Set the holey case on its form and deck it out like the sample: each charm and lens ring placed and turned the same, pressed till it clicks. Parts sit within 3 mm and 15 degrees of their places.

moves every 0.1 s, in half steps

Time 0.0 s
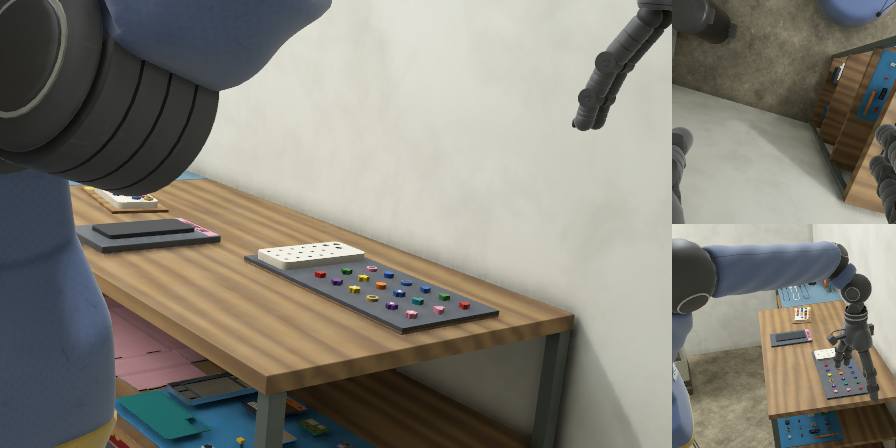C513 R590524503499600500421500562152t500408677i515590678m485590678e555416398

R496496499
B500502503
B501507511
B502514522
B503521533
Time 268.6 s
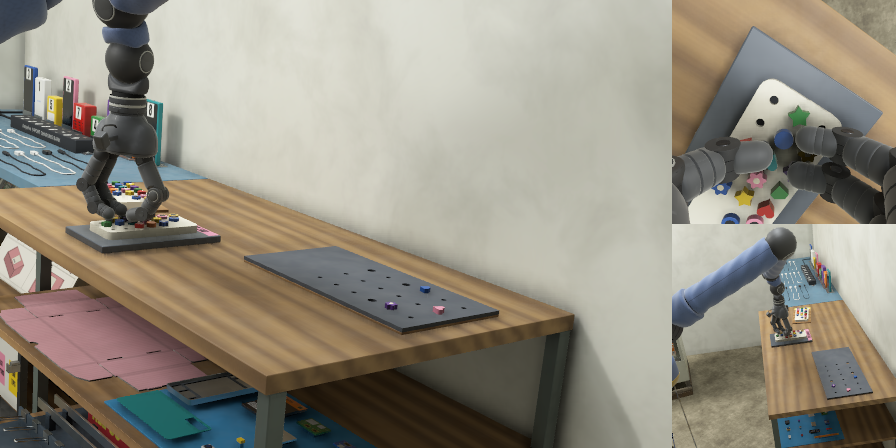C513 R421598654500600501408499539015t500479659i515519661m485514659e481454581

Ri500503500
Ri500501500
hold
R499494498
R499488498
R492484498501500502500i500499500m500503500
R482486497502500507500t500501500
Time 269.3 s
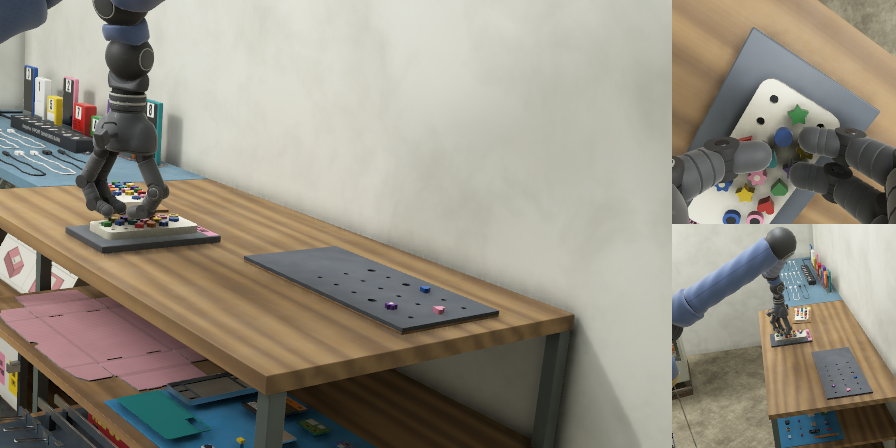C513 R420597654499600501408499539016t500479659i515520661m485516659e481453580

R476492497504500509500m500503501
R476498497504500509500i500499500
R482504497504500507500
R490510497
R496514499
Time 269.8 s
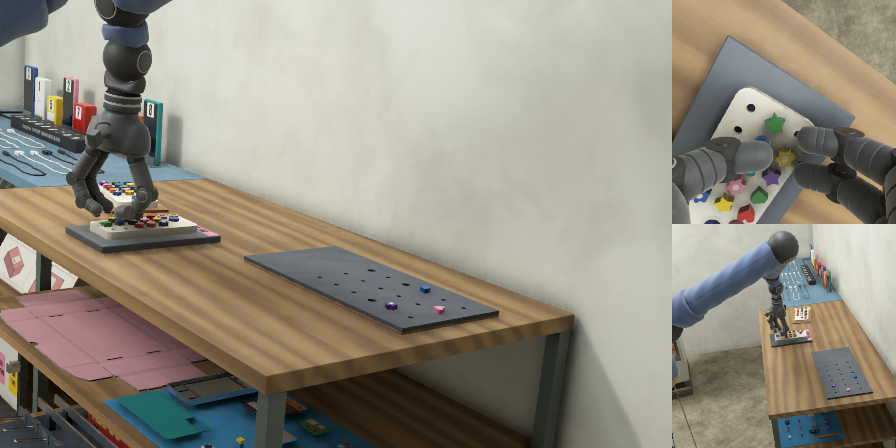C513 R416598654493600504408492539016t500480659i515519660m485518660e484456579

R498516499
R499520498
R499524498t500497503
R499524498t500496505
Rt500494507
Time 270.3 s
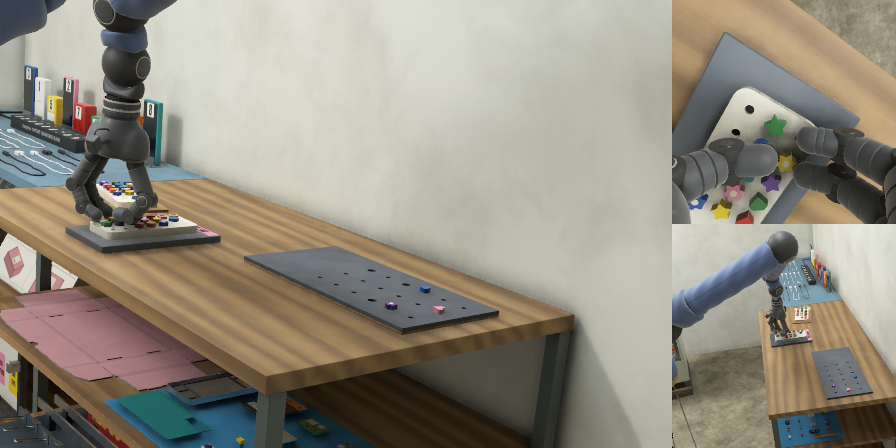C513 R416600654494600504408493539012t500484653i515519660m485518660e483457580

hold
Rt500493509
Rt500492510
R499514498t500491511
R499508498t500490512
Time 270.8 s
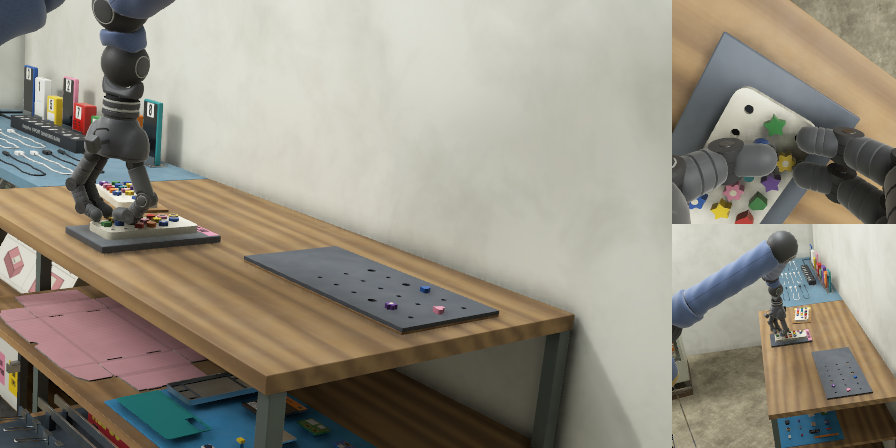C513 R416599654494600504408493539013t500483654i515519660m485518660e483456581

R501494496t500489512
R504478493499498502500
R521468485499496502500t500490508
R541462474502494501500t500493504
R563466462500492500500t500503497
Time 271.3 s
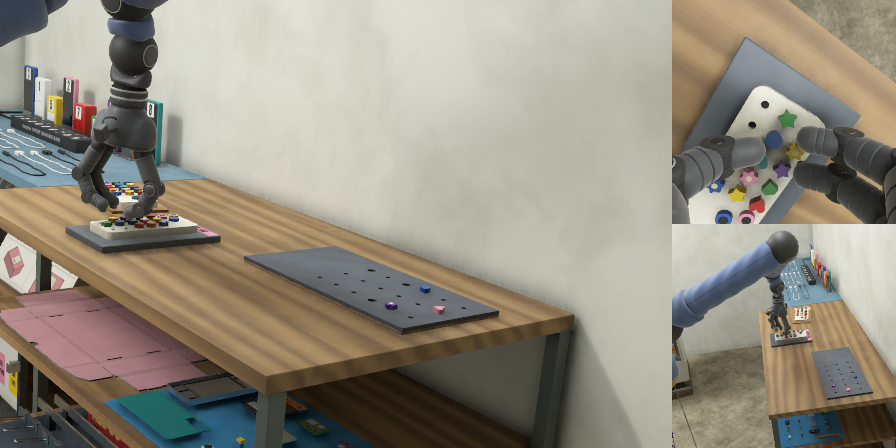C513 R420594652493600504407492537024t500472666i515519660m485518660e488455574

R580476452500490500500t500507494
R591488449499488498500t500507494e570538422
R598494449499486498500t500504496e566544421
R595498452499486496500e556542427
R585498456499488496500
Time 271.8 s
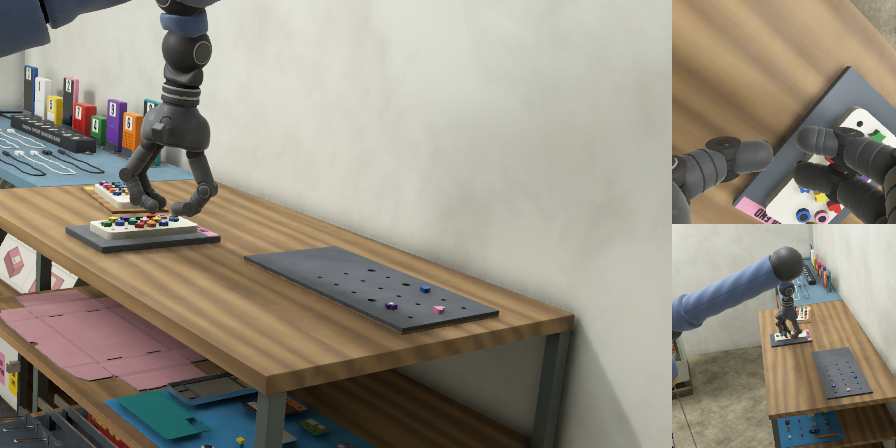C513 R443591640493600503404492526016t500480659i515519660m485518660e505464552

R577498457499490496500
R569496462497490495500e541550445
R564498464497490495500e526524453
R559498467499490498500e506478458
R569496463499488496500e486426454
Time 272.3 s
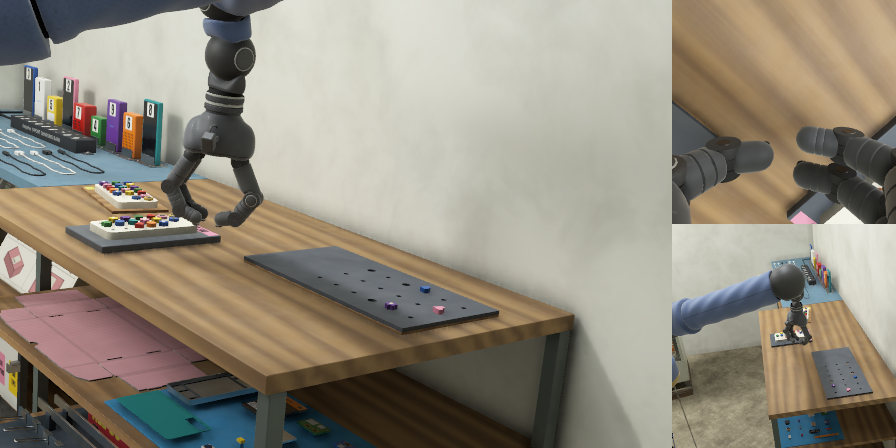C513 R461591630494600502402493517016t500480659i515519660m485518660e513470536

R584494453499486496500e479416448
R596494446499484496500e488438438
R603496446501484498500e495458436
R600498448501484498500e498470443
R598498447499484496500e493470450
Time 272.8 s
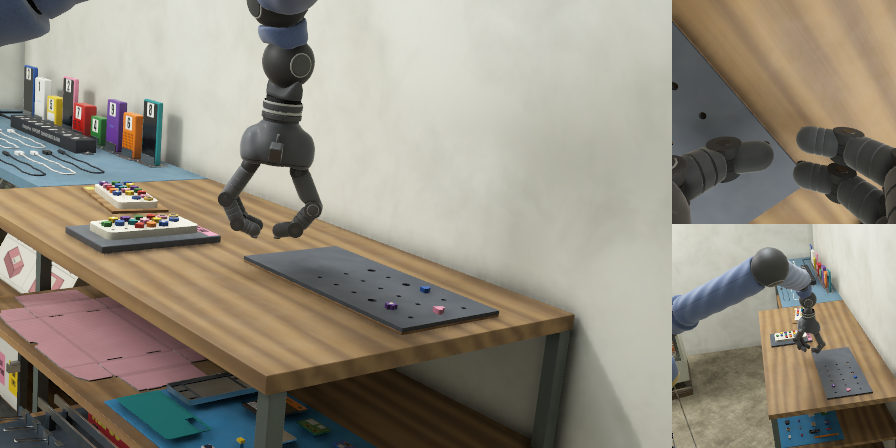C513 R485591617495600501400495503016t500480659i515519660m485519660e509454520

R596496446499484496500e490468455
R598496447499484496500
R598496447501484496500
R598498447501484496500
R598498447501484496500
